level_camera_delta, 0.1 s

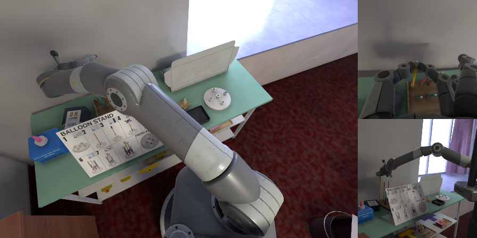R -510 631 640, -23 53 82, 95 -5 30, 3, tips 0 -18 175, 30 105 171, 0 9 177, -30 105 171. Camera 938, 0 87 49, 100 0 0

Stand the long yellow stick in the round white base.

R515460495499501500497t500525488i500493504m500462476r500493504
